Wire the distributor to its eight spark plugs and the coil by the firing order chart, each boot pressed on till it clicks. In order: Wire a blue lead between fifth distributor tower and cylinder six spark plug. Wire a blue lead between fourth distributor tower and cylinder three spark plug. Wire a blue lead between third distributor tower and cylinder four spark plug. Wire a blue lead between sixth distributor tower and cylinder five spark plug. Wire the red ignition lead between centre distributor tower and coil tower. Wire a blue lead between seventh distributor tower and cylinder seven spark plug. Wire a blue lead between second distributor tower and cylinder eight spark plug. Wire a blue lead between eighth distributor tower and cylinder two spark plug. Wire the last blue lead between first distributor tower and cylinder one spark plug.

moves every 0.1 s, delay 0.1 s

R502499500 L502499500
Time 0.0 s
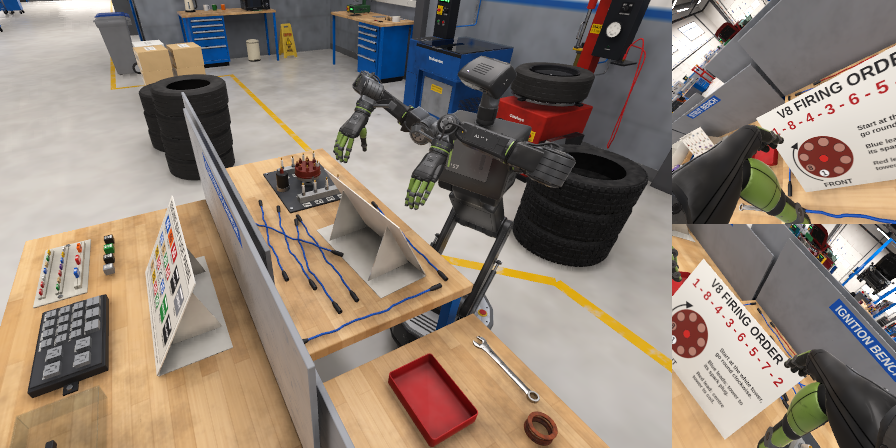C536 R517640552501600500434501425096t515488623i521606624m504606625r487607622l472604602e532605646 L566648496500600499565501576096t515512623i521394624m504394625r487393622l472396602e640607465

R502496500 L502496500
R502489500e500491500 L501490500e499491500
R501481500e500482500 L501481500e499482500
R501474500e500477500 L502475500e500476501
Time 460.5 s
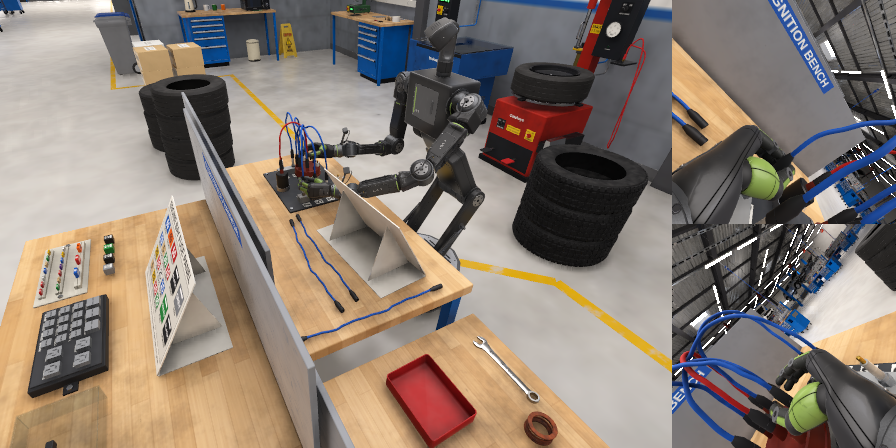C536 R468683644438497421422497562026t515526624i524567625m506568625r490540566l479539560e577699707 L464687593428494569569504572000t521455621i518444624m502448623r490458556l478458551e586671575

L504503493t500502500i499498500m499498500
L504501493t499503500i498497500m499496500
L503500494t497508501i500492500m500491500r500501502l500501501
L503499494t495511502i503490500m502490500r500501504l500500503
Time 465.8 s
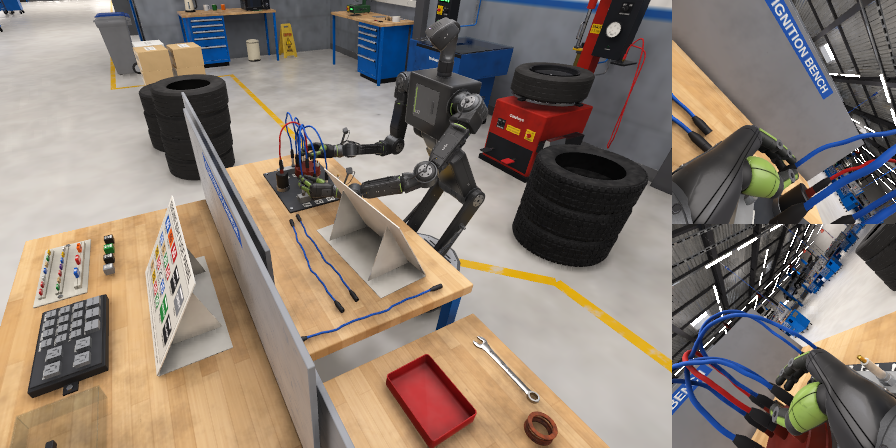C536 R468683643438497421421497562026t515526624i524567625m506568625r490540566l479539560e577698707 L466685590427492568568505573006t522461624i527441627m506439627r490457556l478458551e589671573

hold
L506518504
L506516504
L506516504
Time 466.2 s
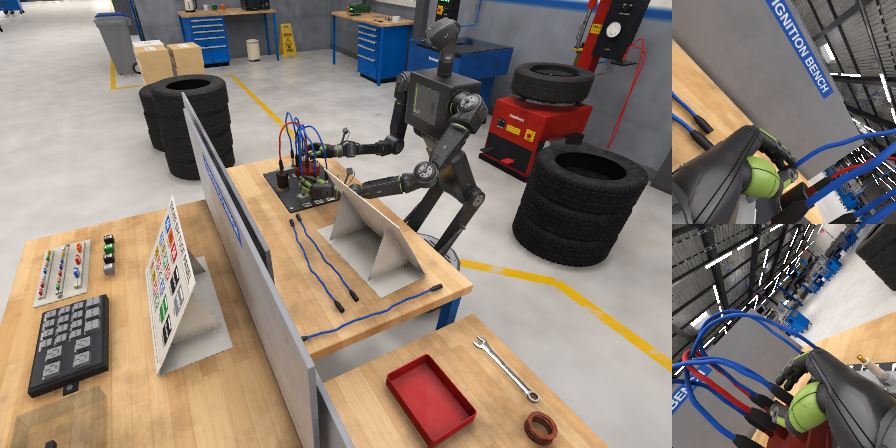C536 R468683643438497421421497562026t515526624i524567625m506568625r490540566l479539560e577698707 L467686590427493568568505573005t521460624i526440628m506438627r490457556l478458551e589672573

L507516505
hold
hold
hold
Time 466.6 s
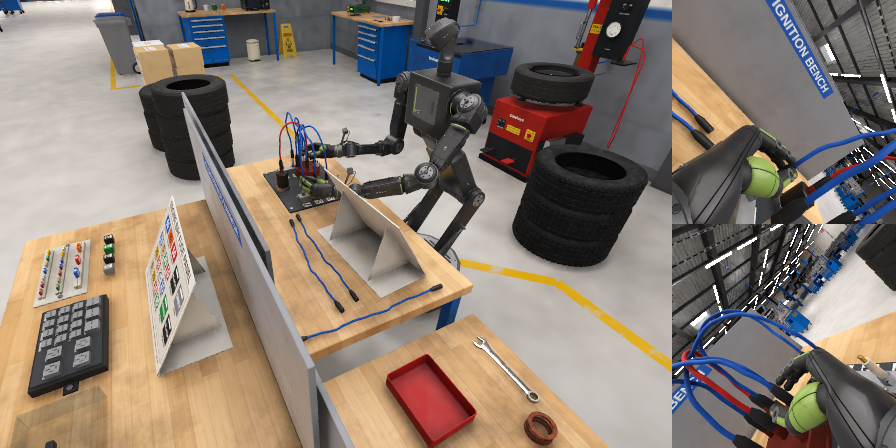C536 R468683643438497421421497562026t515526624i524567625m506568625r490540566l479539560e577698707 L467686590427493568568505573005t521459624i526439628m506437627r490457556l478458551e590673573

R505498507499500501500 L505513503t499466480i493527488m499525487r500501501l500501501
R510496513499501503500 L503511502t497484492i496514494m500513493r500502503l501502502
R515492518 L503508501t494506499i499499497m500500497r500501505l500501505
R516486520501499501500e505500531 L502506500t494514501i500492499m500496498r500502506l500501505
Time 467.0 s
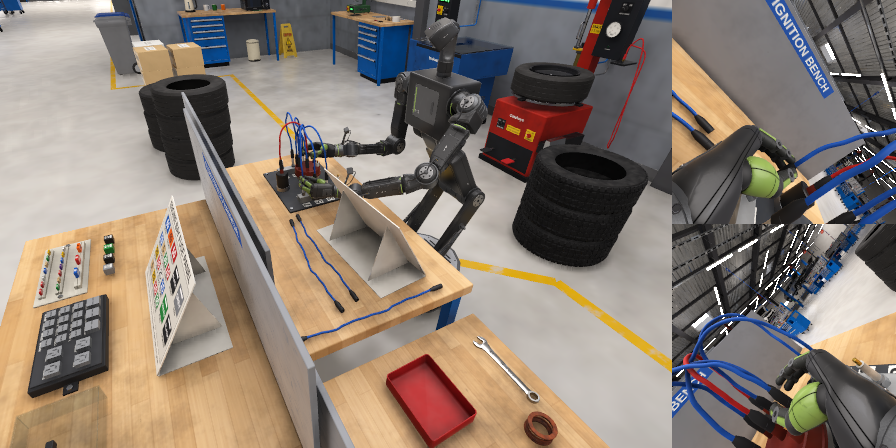C536 R470682646438495422422496562026t515526624i524567625m506568625r490540566l479539560e580699708 L467686590427493568568504573006t521459624i526439628m507437628r490458557l478459552e590672573

R514477518505498500500e489496546 L500503499t493516501i499494498m499496498r500501504
R511469513508496499500 L499494499i498495499m500496499
R505461505511495499500 L503490496t499504500i498499499m500499500r500500502l501500502
R500454497514493499500 L509488491
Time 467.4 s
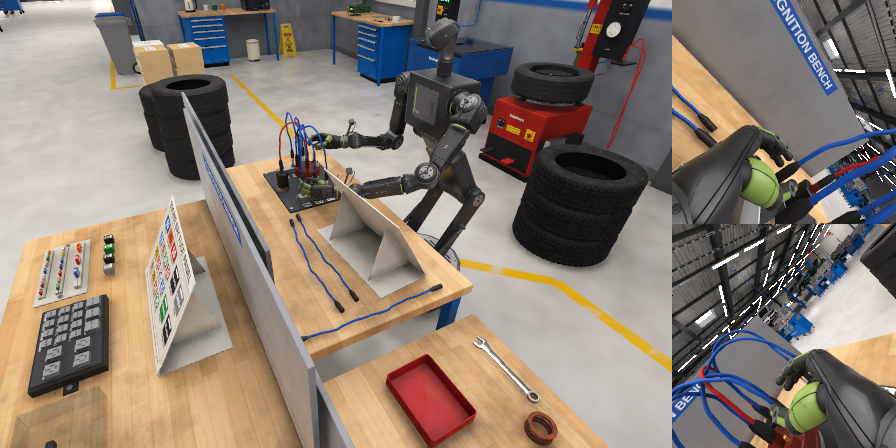C536 R475674653440500420420492560026t515526624i524567625m506568625r490540566l479539560e577697724 L467687590427496569569503573027t515474624i525432625m506432625r490459563l478460557e590672572

R497450490516492498500 L516481488t501499500r500500502
R496450488517492497500e433464519 L521474487499500499500r500500502l500500501
R496450488517493498500e436460510 L525466491497501498500l500501501
R495452490517492498500 L529460496496501497500
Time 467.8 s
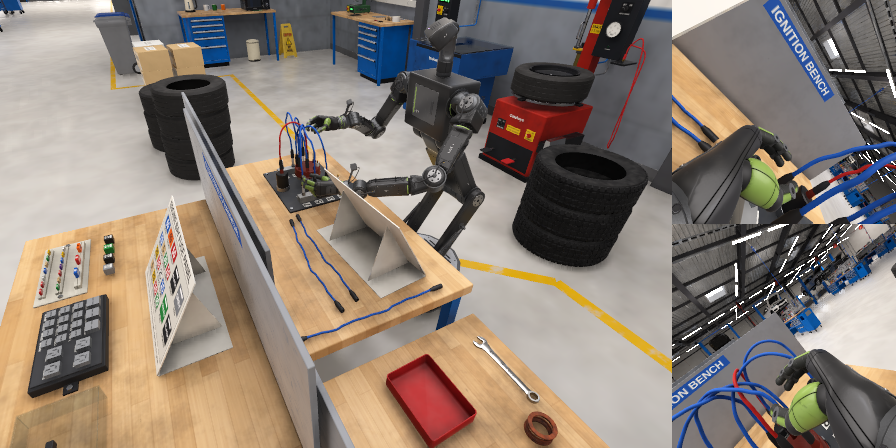C536 R474655650449521416414483548026t515526624i524567625m506568625r490540566l479539560e552686736 L472680585427497569568503573027t515474624i524432625m506433625r490459565l479460558e598674567

R494459490517492498500 L533456502494501496500
R493464491517492498500 L537455506492502494500e525513502
R492473491517493498500 L537454508492502494500e519503493
R491480491517493498500 L536455508492501494500e513495487
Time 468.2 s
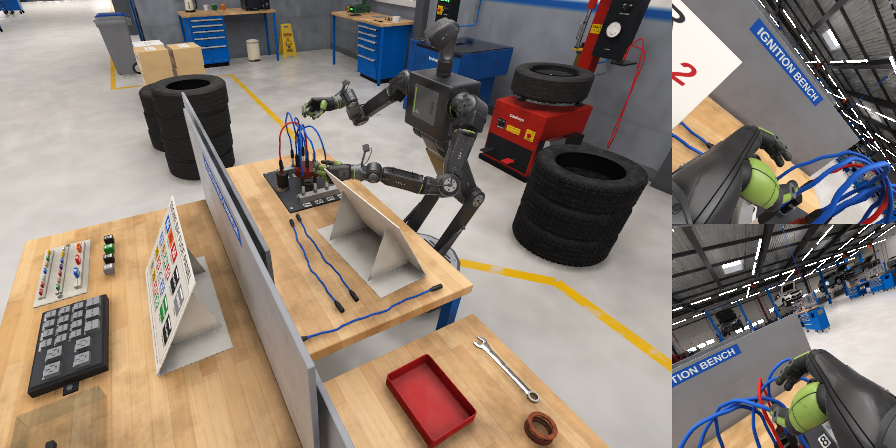C536 R471640646458541419409476535026t515526624i524567625m506568625r490540566l479539560e530668736 L484665585428506569570504572027t515474624i524432625m506433625r490459566l478461559e611681567

R491486491517492498500 L536456509492502494500
R490487492517492498500 L536455510492503494500
R490489492516493498500 L535458509491503495500
R490488492516493498500 L533461506490504496500
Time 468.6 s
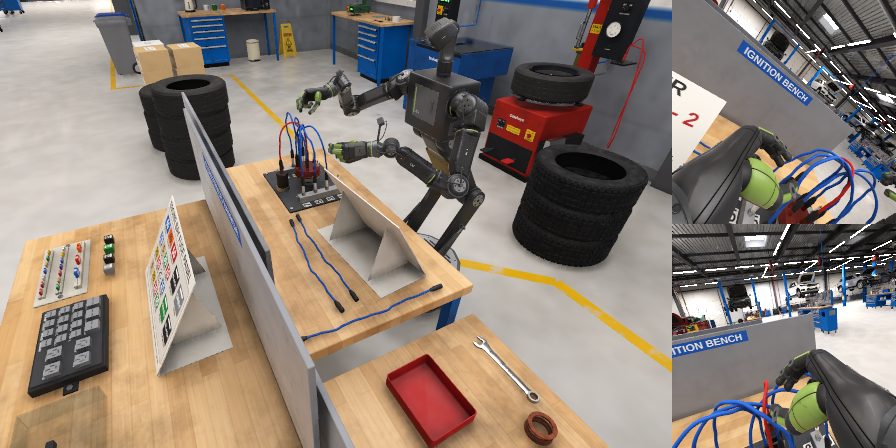C536 R467632643470564429405472515026t515526624i524567625m506568625r490540566l479539560e520654733 L502645589431523569571506570027t515474624i524432625m506433625r490459566l478461559e616677560

R490489492517493498500 L529468502489505497500
R490489491517493498500 L525476497488507499500
R491489490517493498500 L520485492487510501500
R491489491517493498500 L517490488486511503500
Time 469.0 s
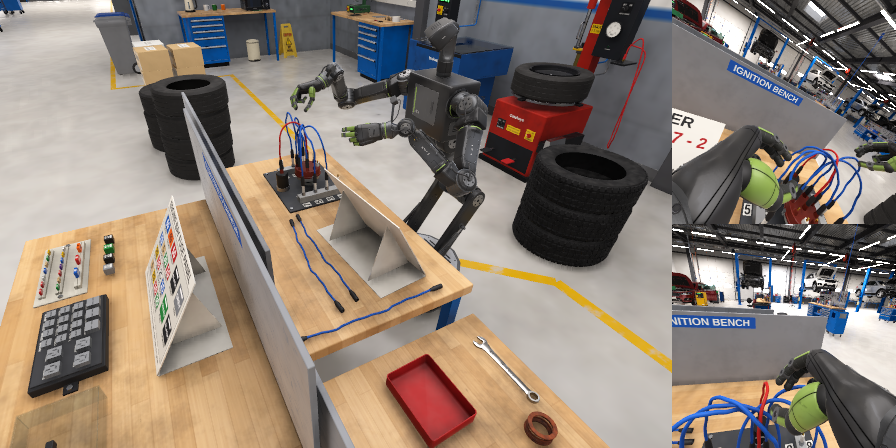C536 R463629640478579442404473500026t515526624i524567625m506568625r490540566l479539560e513643725 L513633590436536568575512565027t515474624i524432625m506433625r490459566l478461559e619667550

R490489491517492498500 L516492487485511504500
R490490491517492498500 L516493487485512504500
R491490492516493499500 L515495487485512504500
R490490492516493499500 L515494487485511504500
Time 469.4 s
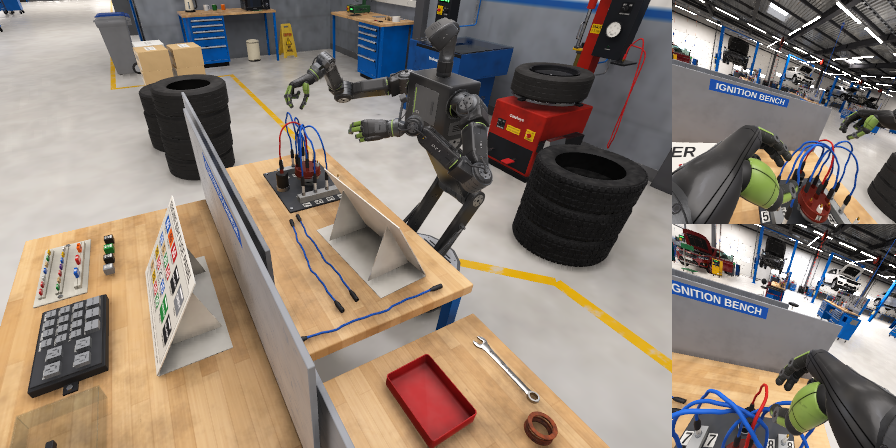C536 R458625636488593465404480481026t515526624i524567625m506568625r490540566l479539560e509631716 L521630585446550568584529545027t515474624i524432625m506433625r490459566l478461559e628656541

R490490492517493498500 L515494488485511504500
R491491492517493498500 L515494488485512504500
R492492493514494499500 L516495488485512503500
R493493494512495500500 L516495488484511503500
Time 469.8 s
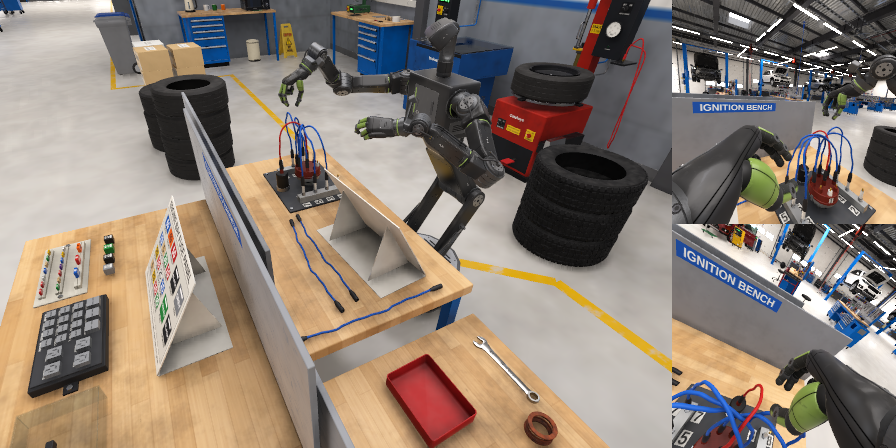C536 R454622633494599488406490466026t515526624i524567625m506568625r490540566l479539560e508619704 L528628579455562564588541522027t515474624i524432625m506433625r490459566l478461559e634649538

R496495497509497500500 L516494489484511504500
R498496499505498500500 L515494490485512504500
R499498501502499500500 L515494490485512503500
R499499501 L515495490484511503500
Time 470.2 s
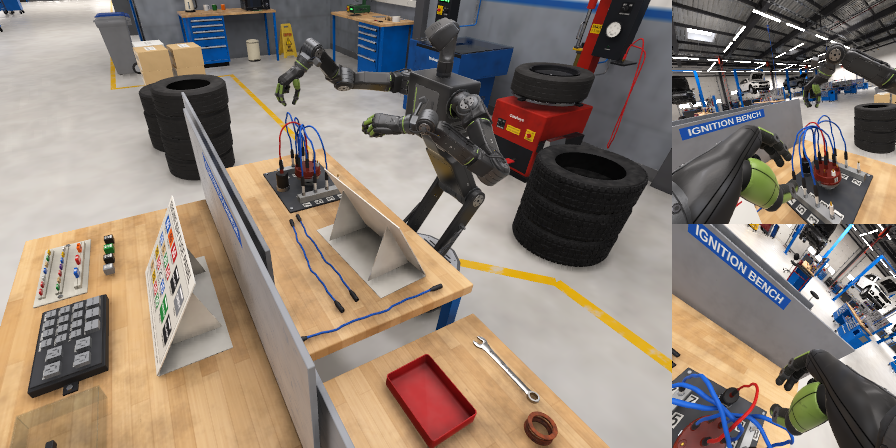C536 R451620632495600501408496460026t515526624i524567625m506568625r490540566l479539560e510612697 L535627573461574555588548497027t515474624i524432625m506433625r490459566l478461559e636646536

L515495490484511504500
L515495489485512504500
L516494489485512503500
L516495490485511503500
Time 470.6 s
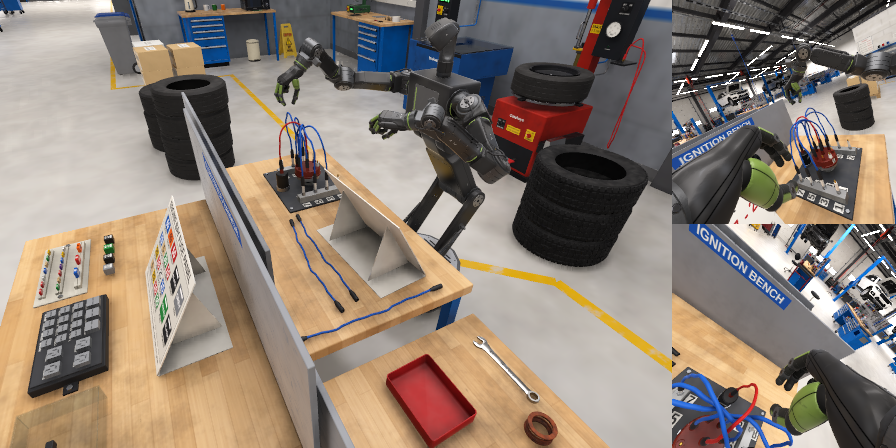C536 R451620632495600502409496460026t515526624i524567625m506568625r490540566l479539560e510611696 L541625567466583543582549471027t515474624i524432625m506433625r490459566l478461559e636643536

R501499502 L514495491486510503500
L512496493488509503500
L509497496492506502500
L505498498495503501500
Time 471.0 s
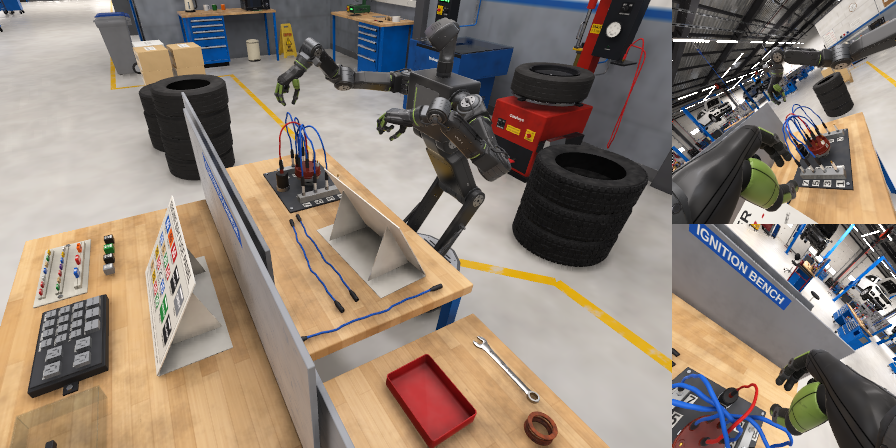C536 R451620632495600502409496460026t515526624i524567625m506568625r490540566l479539560e510611696 L547624563467589532575545452027t515474624i524432625m506433625r490459566l478461559e636641535

L503498500497502500500
hold
hold
hold
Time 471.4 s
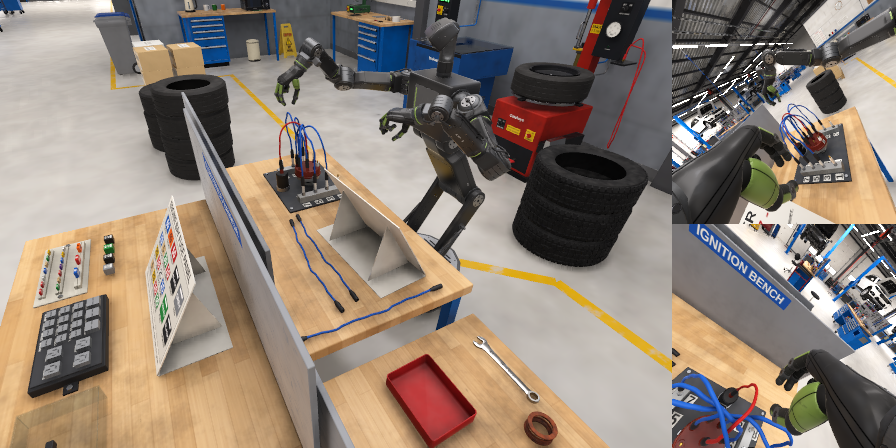C536 R451620632495600501409496460026t515526624i524567625m506568625r490540566l479539560e510612696 L549624561468591527572542445027t515474624i524432625m506433625r490459566l478461559e635640535

hold
hold
R501499504
L500499502
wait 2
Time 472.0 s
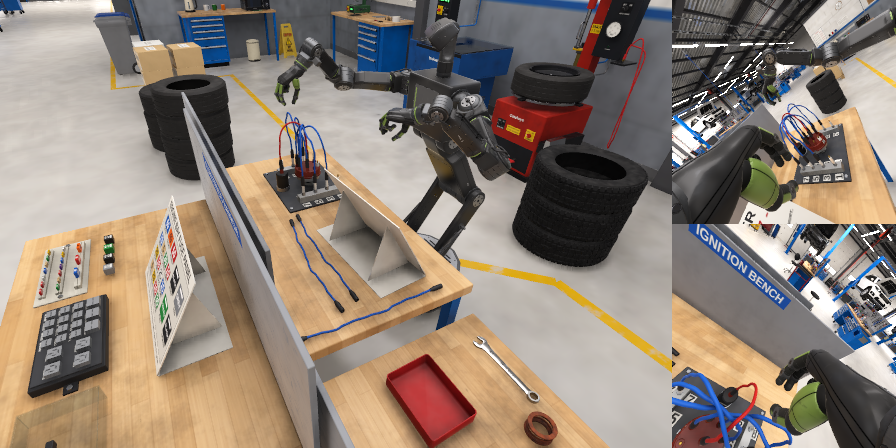C536 R451620632495600501409496460026t515526624i524567625m506568625r490540566l479539560e510612697 L549624561468591527572542445027t515474624i524432625m506433625r490459566l478461559e635640535

R501499502 L501499502
R501499502
B501502500
B503508500
B506517500
B510527500
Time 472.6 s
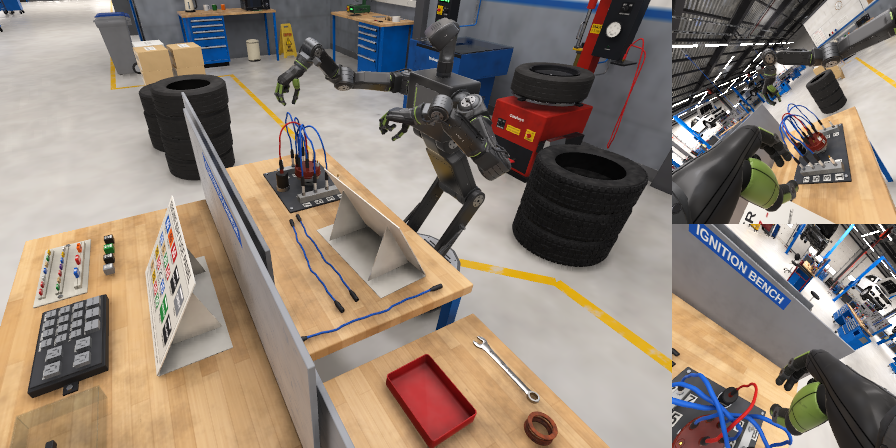C536 R451620632495600501409496460026t515526624i524567625m506568625r490540566l479539560e510612695 L549623561468591527572542445027t515474624i524432625m506433625r490459566l478461559e635640533

B513536501
B516543501
B518548501
B520553501
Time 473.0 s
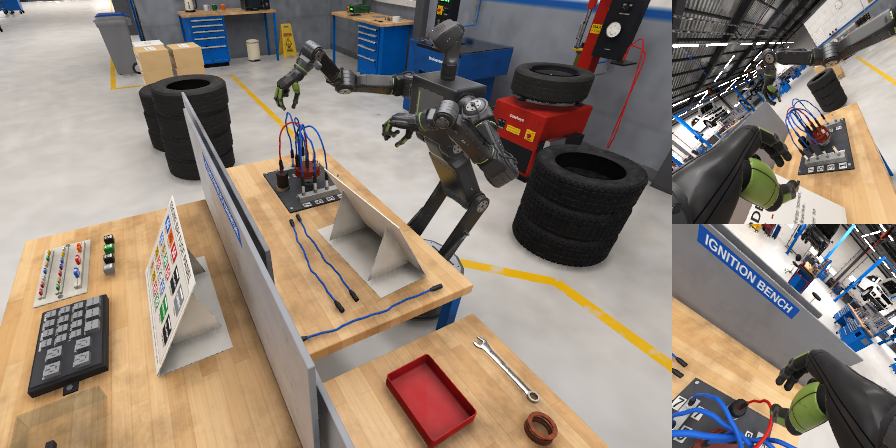C536 R452620619495600501409496460026t515526624i524567625m506568625r490540566l479539560e511612680 L550624548468591527572542445027t515474624i524432625m506433625r490459566l478461559e637640518

B521557501
B521559500
B521559500
B521558501
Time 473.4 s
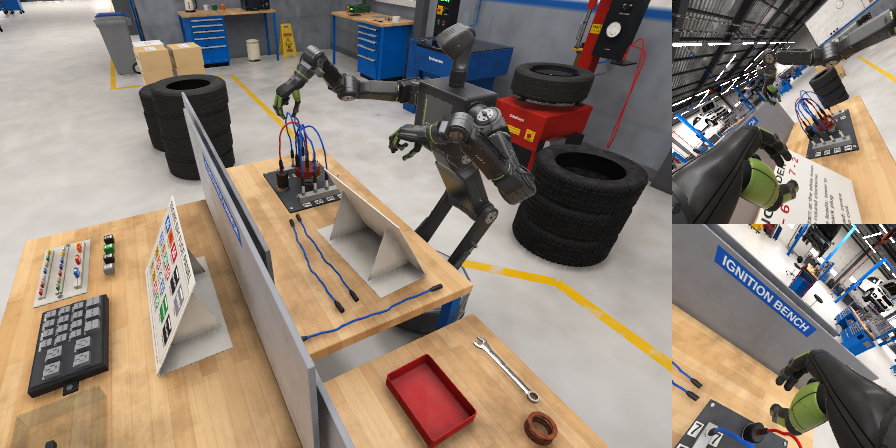C536 R455620593495600501409496459026t515526624i524567625m506568625r490540566l479539560e514612655 L553624523468591527572542445027t515474624i524432625m506433625r490459566l478461559e640640493

B520555501
B519550501
B517545501
B514539501
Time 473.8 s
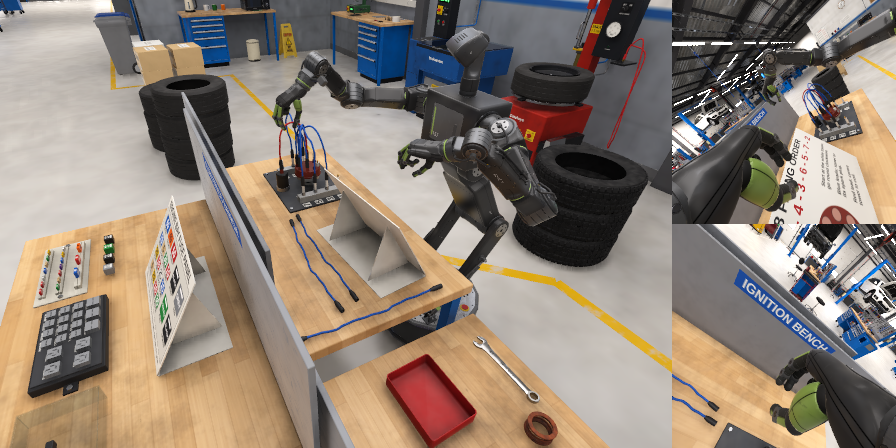C536 R458620564495600502409496459026t515526624i524567625m506568625r490540566l479539560e516612629 L556624493468591527573542446027t515474624i524432625m506433625r490459566l478461559e643640468

B511531500
B508522500
B505513500
hold
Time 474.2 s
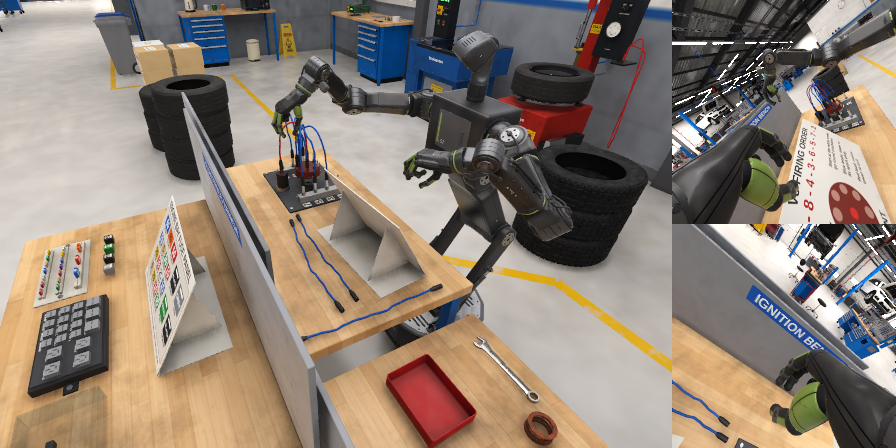C536 R460620550495600502409496459026t515526624i524567625m506568625r490540566l479539560e518612615 L558624480468591527573542446027t515474624i524432625m506433625r490459566l478461559e645640453

hold
hold
hold
hold
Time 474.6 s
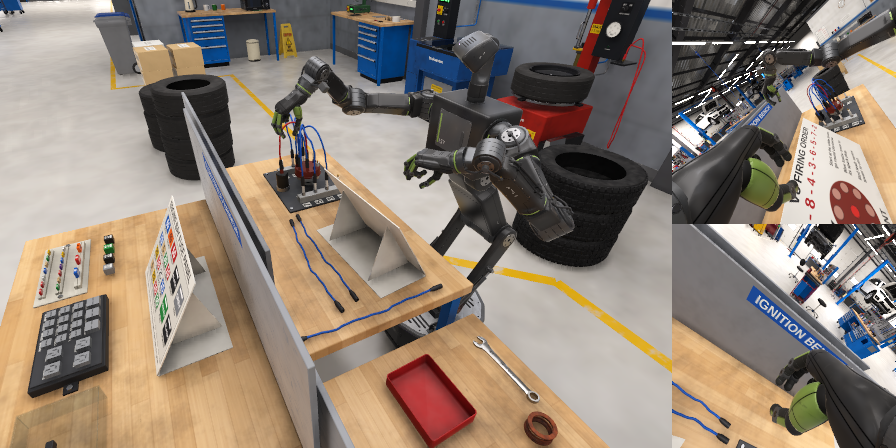C536 R460620549495600501409496459026t515526624i524567625m506568625r490540566l479539560e518612614 L558623479468591527573542445027t515474624i524432625m506433625r490459566l478461559e645640452

hold
hold
hold
hold
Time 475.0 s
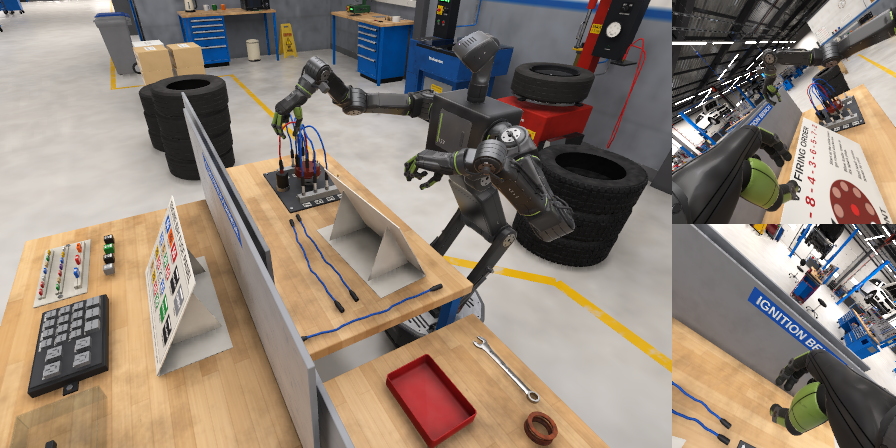C536 R460620548495600502409496459026t515526624i524567625m506568625r490540566l479539560e518612613 L558624478468591527573542446027t515474624i524432625m506433625r490459566l478461559e645640452

hold
R500511501
R498525499
R496536499
